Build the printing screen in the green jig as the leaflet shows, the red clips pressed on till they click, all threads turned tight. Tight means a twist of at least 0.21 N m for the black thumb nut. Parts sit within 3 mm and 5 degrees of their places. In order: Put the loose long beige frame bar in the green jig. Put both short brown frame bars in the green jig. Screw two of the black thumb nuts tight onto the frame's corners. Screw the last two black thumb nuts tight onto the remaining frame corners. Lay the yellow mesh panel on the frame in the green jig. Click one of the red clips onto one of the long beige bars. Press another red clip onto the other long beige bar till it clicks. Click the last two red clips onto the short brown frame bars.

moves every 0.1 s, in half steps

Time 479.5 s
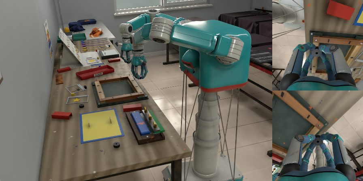C525 R480638666500600500599500517022t500482622i519500622m500517623r483500623e527578720 L499639591500600500456500410020t500513622i517500623m500479623r483500623e525563526

R504530509500484500500i485498493r516498492 L507530508500482500500t499489494i485501493m495517492r515501493
R500552504500470500500i485498493r516498492 L502552505500468500500t499489494i485501493m495517492r515501493
R495568504500462500500i485498493r516498492 L500570504500460500500t499489494i485501493m495517492r515501493
R501564510502470501500i485498493r516498492 L505564507500468500500t499489494i485501493m495517492r515501493
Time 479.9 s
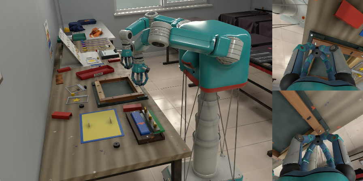C525 R478651666500600500592500539022t500482622i519500622m500517623r483500623e525582720 L499652591501600500479500402020t500513622i517500623m500479623r483500623e524567529

R508546514i485498493r516498492 L507546511499484502500t499489494i485501492m495517492r515501493
R506524510i485498493m499485493r516498492 L502526508t499489494i485501492m495517492r515501493
R503508506i485498493m499485493r516498492 L500510504t499489494i485501492m495517492r515501493
Ri485498493m499485493r516498492 Lt499489494i485501493m495517492r515501493
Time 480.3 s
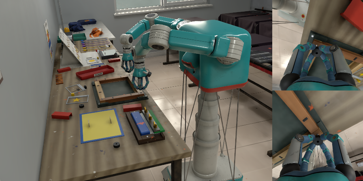C525 R479656668500600500591500542022t500482622i519500622m500517623r483500623e525585721 L499657592500600500483500401020t500513622i517500623m500479623r483500623e523571531

Ri485498493m499485493r516498492 Lt499489494i485501493m495517492r515501493
Ri485498493m499485493r516498492 Lt499489494i485501493m495517492r515501493
Ri485498493m499485493r516498492 Lt499489494i485501493m495517492r515501493
R501498498500496500500i485498493m499485493r516498492 L502496501500498500500t499489494i485501493m495517492r515501493
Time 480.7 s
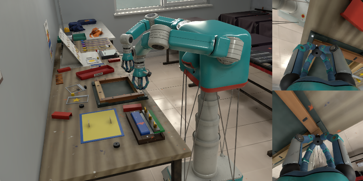C525 R479656668500600500591500542022t500482622i519500622m500518623r483500623e525585721 L499657592500600500483500401020t500513622i517500623m500479623r483500623e523571531

R501500498500482500500i485498493m499485493r516498492 L503498502500484500500t499489494i485501492m495517492r515501493
R501502498500470500500i485498493m499485493r516498492 L502502504500472500500t499489494i485501492m495517492r515501493
R501504498498472499500i485498493m499485493r516498492 L502506504500474500500t499489494i485501492m495517492r515501493
R503506499498478499500i485498493m499485493r516498492 L502508501500482500500t499489494i485501493m495517492r515501493
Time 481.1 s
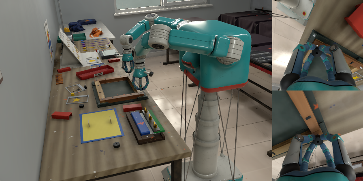C525 R479657667500600500581500558022t500482622i519500622m500518623r483500623e525585720 L499658593500600499500499400020t500513622i517500623m500479623r483500623e523571533

R502506501500482500500i485498493m499485493r516498492 L503508499502486501500t499489494i485501493m495517492r515501493
R502506501499482502500i485498493m499485493r516498492 L503508499502488501500t499489494i485501493m495517492r515501493
R503506499499486502500i485498493m499485493r516498492 L503508499t499489494i485501493m495517492r515501493
R503508499500492500500i485498493m499485493r516498492 L502510501t499489494i485501492m495517492r515501493
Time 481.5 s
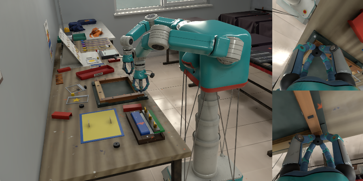C525 R479659668500600500574501567022t500482622i519500622m500518623r483500623e525586721 L500660593500600500506500400020t500513622i517500623m500479623r483500623e523572533

R502508501500494500500i485498493m499485493r516498492 L502510501t499489494i485501492m495517492r515501493
R502506501500494500500i485498493m499485493r516498492 L502508501t499488494i484501492m495518492r516501493
R502504501i485498493m499485493r516498492 L502504501500500500500t499489494i485501493m495517492r515501493
Ri485498493m499485493r516498492 Lt499488493i484501492m495518491r516501492
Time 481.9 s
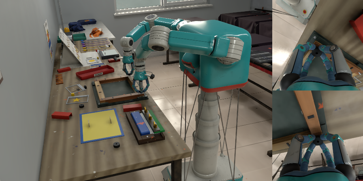C525 R479661668500600500572500569022t500482622i519500622m500518623r484500623e525587721 L500662593500600500507500400020t500513622i517500623m500479623r483500623e523573533

R501498498i485498493m499485493r516498492 Lt499486492i482501490m494520490r518501491
Ri485498493m499485493r516498492 Lt499485492i479501489m494522489r520501490
Rt500512494i482498491m499482491r519498490 Lt499485491i478501488m494523488r521501489
Rt500514493i480498489m499480489r521498488 Lt499485491i479501488m494523488r521501489
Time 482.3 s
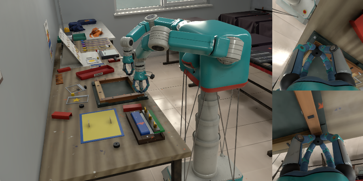C525 R479661668500600500572500569022t500483622i519500622m500518623r484500623e525587720 L500662593500600500507500400020t500513622i516500623m500479623r483500623e523573533

Ri479498488m499479488r521498487e502520504 Lt499485491i479501488m494523488r521501489e500502500
Ri479498489r521498488e506532506 Lt499485491i479501488m494523488r520501489
R501498498500498500500i479498489r521498488e506536506 Lt499485491i479501488m494523488r520501489
Ri479498488r521498488e503536502 Lt499485491i479501488m494522488r520501489
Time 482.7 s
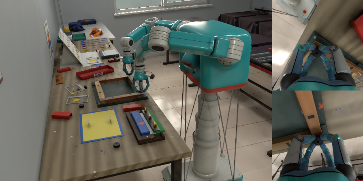C525 R479661668500600500572500570021t500483622i519500622m500517623r484500622e526592721 L500662593500600500507500400020t500513622i516500622m500479623r483500623e523573533

Ri479498488r521498488e507538504 Lt499485491i479501488m494522488r520501489
R501498498500508500500i479498488r521498488e503534499 L500500500500508500500t499485491i479501488m494523488r520501489
R501500498500528500500i479498488r521498488e501524498 L500500500500526500500t499485491i479501488m494522488r520501489
R501502498500556500500i479498488r521498488 L500500500500554500500t499485491i479501488m494522488r520501490
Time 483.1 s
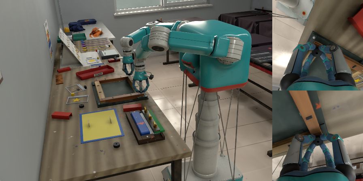C525 R479661668500600500581500559021t500483622i519500622m500517623r484500622e526599722 L499662593500600500493500400020t500513622i516500622m500479622r483500623e523574533

R500502500500588500500i479498488r521498488 L499500502500588500500t499485491i479501488m494522488r520501489
R498502499500612500500i479498488r521498488 L497500501500612500500t499485491i479501488m494522488r519501490
R498502499500620500500i479498489r521498489 L498500503500620500500t499485491i479501488m494522488r520501489
R500502500500622500500i479498489r521498489 L500500504498622499500t499485491i479501488m494522488r520501489
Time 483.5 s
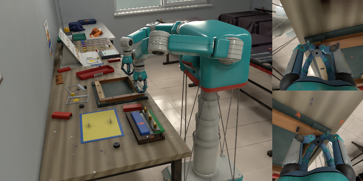C525 R479661668500600500598500483021t500483622i519500622m500517622r484500622e527600722 L499662593500600500423500436020t500513622i516500622m500479622r483500623e522578531

R500502500500622500500i479498489r521498489 L500500504500624500500t499485491i479501488m494522488r521501488
R500502500500622500500i479498489r521498488e500502500 L501500505500622500500t499485491i479501488m494522488r520501489
R500502500500622500500i479498489r521498488 L503500506499622502500t499485491i479501488m494522488r520501489
R500500500500622500500i479498489r521498488 L504500505499622502500t499485491i479501488m494522488r519501490
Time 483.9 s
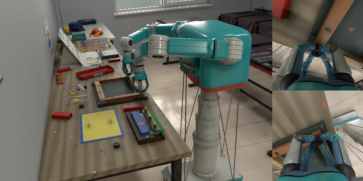C525 R478661668500600500548500413021t500483622i519500622m500517622r484500623e527601722 L499662594500600500402500520020t500513622i517500622m500479622r483500623e521581530

R502500501500622500500i479498489r521498488 L504500505500622500500t499485491i479501488m494522488r520501489
R502502501500624500500i479498489r521498488 L505500503500622500500t499485491i479501488m494522488r520501489
R502500501500622500500i479498489r521498488 L507500504500620500500t499485491i479501488m494522488r520501489
R503500499500622500500i479498489r521498488 L508500502497622501500t499485491i479501488m494522488r519501489
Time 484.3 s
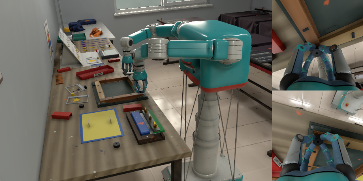C525 R478661668500600500462500408021t500483622i518500622m500517622r484500623e527602722 L499662595500600500454500589020t500513622i517500622m500479622r483500623e521584529

R503500499500622500500i479498489r521498488 L508500502499622502500t499485491i479501488m494522488r520501489
R503500499500622500500i479498489r521498488 L507500500500622500500t499485491i479501488m494522488r520501489
R503500499500622500500i479498489r521498488e502504501 L508500498498622499500t499484491i479501489m494522489r519501491
R503500499498622499500i479498489r521498488 L506500497498622499500t499485491i479501489m494522489r518501491
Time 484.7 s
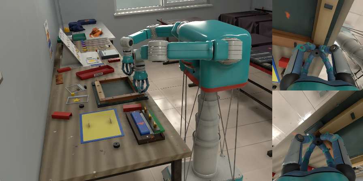C525 R479661668500600500404500472021t500483622i518500622m500517622r484500623e528604722 L500662595500600500541500591020t500513622i517500623m500479622r483500623e521586528

R503500499498622499500i479498489r521498488 L506500497500620500500t499485491i479501488m494522488r520501489
R503500499500624500500i479498489r521498488 L505500496500622500500t499484491i479501488m494522488r521501489
R503500499500622500500i479498489r521498488 L505500496499622502500t499484491i479501488m494522488r521501489
R501500498500622500500i479498489r521498488 L503500495497620501500t499484491i479501488m494522488r520501490
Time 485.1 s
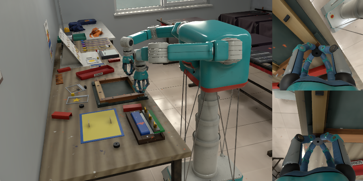C525 R479661668500600499418500558021t500483622i518500622m500517622r484500623e528606722 L500662594500600501597500525020t500513622i517500623m500479623r483500623e521588527

R501500498500622500500i479498489m500479489r521498488e498506496 L501500494498620499500t499485491i479501488m494523488r519501490
R501500498500622500500i479498489r521498488 L500500496500620500500t499485491i479501488m494523488r520501489
R501500498500624500500i479498489r521498488 L500500496500622500500t499485491i479501488m494523488r520501489
R500500500500610500500i479498489r521498488 L499500497499610502500t499485491i479501488m494523488r520501489
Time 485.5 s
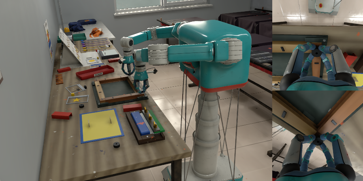C525 R479661668500600500493500600021t500483622i518500622m500517623r484500623e528607721 L500662593500600500581500441020t500513622i517500622m500479623r483500623e521589526

R500500500500582500500i479498489r521498488 L499500497500580500500t499485491i479501488m494523488r519501490
R502500501500558500500i479498489r521498488 L498500499500556500500t499485491i479501488m494523488r519501490
R502500501500548500500i479498489r521498488 L498500499500548500500t499485491i479501489m494523488r519501490
R500500500500546500500i479498489r521498488 L500500500499546502500t499485491i479501488m494523488r520501489
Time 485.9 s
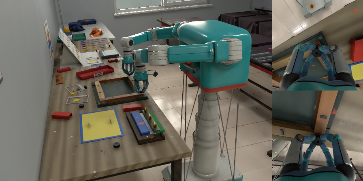C525 R479661668500600500536500593021t500483622i518500622m500517623r484500623e528609721 L500662593500600501548501412020t500513622i517500623m500479623r483500623e521590525

R500500500500542500500i479498489r521498488e503540490 L500500500499542502500t499485491i479501488m494523488r520501489
R502500501500528500500i479498489r521498488 L500500500500526500500t499485491i479501489m494523488r519501490
R502500501i479498489r521498488e503522495 Lt499485491i479501489m494523488r519501490
Ri479498489r521498488e500512496 Lt499485491i479501489m494523488r519501490
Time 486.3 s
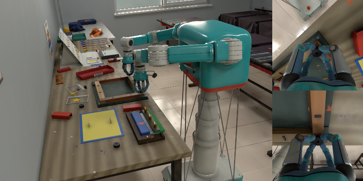C525 R479661667500600500551500586021t500483622i518500622m500517623r484500623e529614720 L500662593500600501533501406020t500513622i517500623m500479623r483500623e521590525

Ri479498489r521498488 Lt499485491i479501488m494523488r520501489
Ri479498489r521498488 Lt499485491i479501489m494523488r520501490
Rt500511494i484498492m500484492r516498491 Lt499488494i484501492m495518492r515501493
R501500503500496500500t500504499i494499498m500494498r506499498 L500500504500496500500t500496498i494500498m498506498r505500498
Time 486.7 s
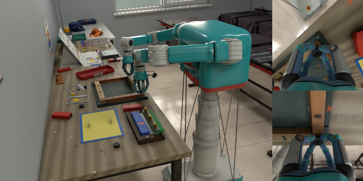C525 R479661667500600500551500586021t500483622i519500622m500518623r484500623e529615720 L500662593500600501534501406020t500513622i517500623m500479623r483500623e521590525

R501500503500488500500t500499500i501500500m500501500r499500500 L499500506500490500500t500501500i501500500m500499500r499500500
R501500503500474500500t500498500i502500500m500502500r498500500 L499500506500474500500t500502500i502500500m500498500r498500500
R501500503500456500500t500497500i503500500m500503500r497500500 L499500506500454500500t500502500i503500500m500497500r497500500
R501500503500424500500t500496500i504500500m500504500r496500500 L500498504500422500500t500503500i504500500m500495500r496500500
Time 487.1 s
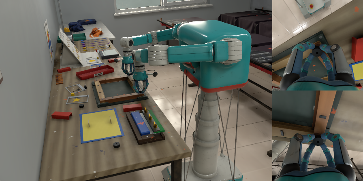C525 R479661668500600500534500594026t500480622i521500623m500520623r481500623e529614720 L500662594500600500550500413025t500517623i519500623m500477623r480500623e521590526

R500498500500394500500t500495500i505500500m500505500r493500500 L502498501500394500500t500508500i506500500m500495500r494500500
R500496500500382500500i503500500 L502496501500382500500t500509499m500498500r496500500
R502496501500378500500r496500500 L502496501500380500500t500507500m500501500
R502496501500378500500 L502496501502380501500t500502500m500501500r499500500e500488504
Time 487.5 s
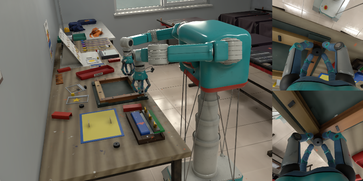C525 R479661668500600500444500583036t500475623i525500623m500525623r475500623e529612721 L500662594500600500599500490038t500526623i525500623m500474623r475500623e521589527

R503496499500378500500 L503498499502378501500
R501496498499380502500 L501498498500378500500
R502498501500378500500 L501498498501378498500
R502498501500380500500 L502496501502380501500
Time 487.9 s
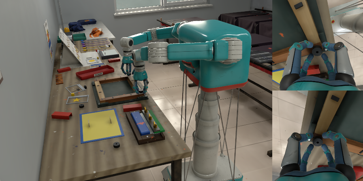C525 R479661668500600500402500519036t500475623i525500623m500525623r475500623e528609721 L500662594501600500577499563037t500525623i525500623m500475623r475500623e521587527

R500498500500380500500 L502496501500380500500
R502496501500378500500 L502496501500378500500
R502496501500378500500 L502496501500378500500e500486507
R503498499500378500500 L503498499502378501500
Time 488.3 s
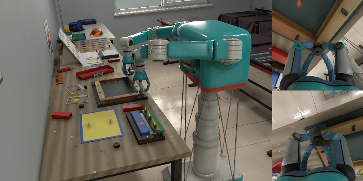C525 R479661668500600500432500427036t500475623i525500623m500525623r475500623e528607721 L500662594500600500488500599037t500525623i525500623m500475623r475500623e521585528

R501498498500380500500 L501498498502380501500
R500496500500380500500 L500496500501380498500
R502496501500380500500 L502496501501378498500
R502496501500378500500 L502496501500378500500
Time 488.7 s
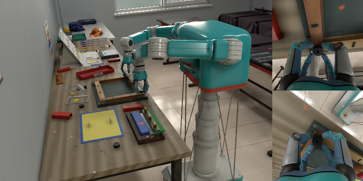C525 R479661668500600500514500401036t500475623i525500623m500525623r475500623e528606722 L500662594500600500415500552037t500525623i525500623m500475623r475500623e521583529

R503496499500378500500 L502496501500380500500
R503498499500378500500 L502498501500378500500
R502498501498380499500 L502498501500380500500e503482511
R502498501498378499500 L502496501500378500500
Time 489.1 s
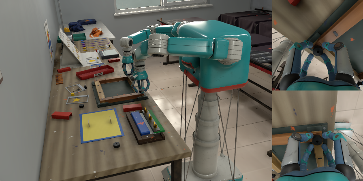C525 R479661668501600499586499450036t500475623i525500623m500525623r475500623e527604722 L500662594500600500406500466037t500525623i525500623m500475623r475500623e521580530

R502496501499380502500 L502496501502380501500
R500496500499378502500 L501498498503378499500
R500496500499378502500 L501496498501380498500
R502498501500378500500 L500496500501380498500
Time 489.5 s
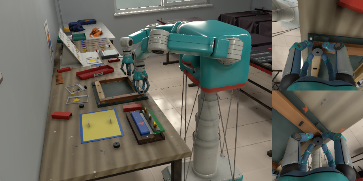C525 R479661668500600499593500537036t500475623i525500623m500525623r475500623e527603722 L499662594500600500468501405037t500525623i525500623m500475623r475500623e522576532

R503498499500388500500 L501496503500388500500
R503498499500430500500 L503498499500428500500
R502496501499474502500 L503498499500474500500
hold
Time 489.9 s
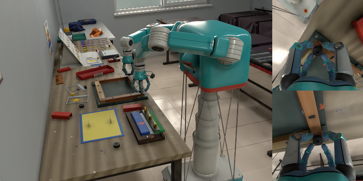C525 R479661668500600499569500572036t500475623i525500623m500525623r475500623e527602722 L500662594500600500511500401037t500525623i525500623m500475623r475500623e523574533

R502498501500500500500
R501498498t500503500i497500500m500496500r504500500 L502496501t500497500i496500500m500503500r504500500
R500498500i496500500m500495500r505500500 L501498503t500496500i495500500m500504500r505500500
R499498502502502501500t500503500r505500500 Lt500496500i495500500r505500500
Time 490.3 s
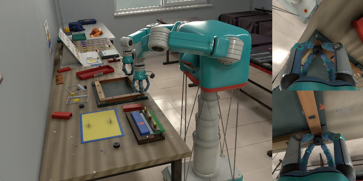C525 R478661668500600500569500572031t500478622i523500623m500522623r478500623e527602722 L499662594500600500511500401031t500522623i522500623m500477623r478500623e523574534

R499498502t500503501i496500500m500495500r505500500 Lt500496500i495500500m500504500r505500500
R500498500500502500500t500503501i496500500m500495500r505500500 L502498501500502500500t500496500i495500500m500504500r505500500
Rt500504500i496500500m500495500r505500500 Lt500496500i495500500m500504500r501500500
R500498500500506500500t500505500i496500500m500500499r501500500e498494499 L502498501500506500500t500501500i500500499m500504500
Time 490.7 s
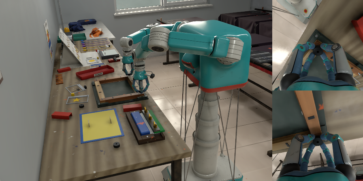C525 R478661668500600500570500571024t500481623i519500623m500519624r482500624e527602722 L500662594500600500510500400025t500520623i519500624m500481623r480500624e523574534

R500498500500522500500t500505500i496500500m500501499 L502498501499524502500i500500499m500502500r500500499
R500498500500546500500t500503498i496500498m500493497r507500497 L500498500499546502500t500493497i490500495m500508496r512500495
R503498499500580500500t500508495i488500494m500483493r517500492 L503498499498578499500t500486494i481500491m500515492r519500491
R503498499500606500500t500510494i484500492m500479491r520500490 L500498500498604499500t500482491i476500487m500521488r524500487
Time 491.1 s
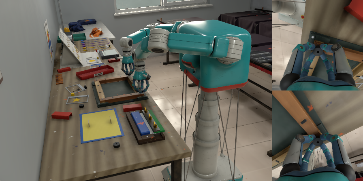C525 R478661668501600500594499534021t500483623i518500623m500518623r483500623e527602721 L500662594500600500466500406022t500518623i517500622m500483622r482500623e522576533

R502496501502616501500m500482492r518500491 L500496500500618500500t500486494i480500490m500517491r520500490
R502496501502620501500 L502496501500620500500t500490495i484500492m500513493r516500492
R501496498500622500500 L502498501500622500500t500489495i483500492m500514493r517500492
R501496498500620500500 L502498501500620500500m500513494r516500492
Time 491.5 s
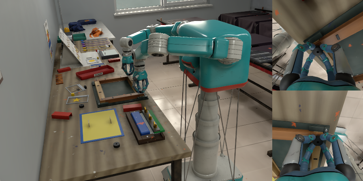C525 R478661668501600500586499448021t500483623i517500623m500518623r483500623e527604721 L499662594501600500405500468021t500518623i517500623m500483622r483500623e521580531

R503496499502620501500 L502496501500620500500m500514493r517500492
R503498499502622501500t500511494i483501491m500481490r519501490 L502498501500622500500t500487494i480501490m500516492r519500490
R501498498499622502500t500513493i481501489m500479488r521501488e500502500 L502498501499622502500t500486493i478501488m500519490r521500489
R501498498499622502500t500514492i479501487m500477487r523501487 L502498501500622500500t500485492i477501487m500520489r522501488
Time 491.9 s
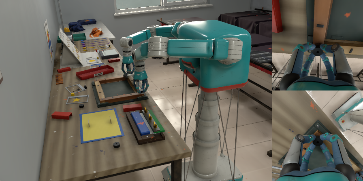C525 R478661668500600500513500401020t500483622i517500622m500517623r483500623e527605721 L499662594500600500416500554021t500518623i517500623m500483622r483500623e521583529

R501496498500622500500i479501488r523501487 L502498501500622500500i477501487
R501496498500622500500i479501488r523501487 L502498501500620500500i477501488r522501488
R501496498500622500500i479501488r523501487 L503498502500622500500
R501496498502620501500 L503498502500622500500
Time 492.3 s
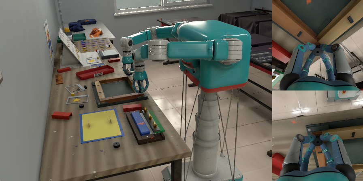C525 R478661668500600500439500421020t500483622i517500622m500517623r483500623e528607721 L499662594500600500478500598021t500517622i517500623m500483622r483500623e521585528

R501498498502620501500 L503498502500622500500
R501498498500620500500 L503498502500620500500
R500496500499622502500 L503498502497622501500
R500496500499622502500 L503498502497622501500
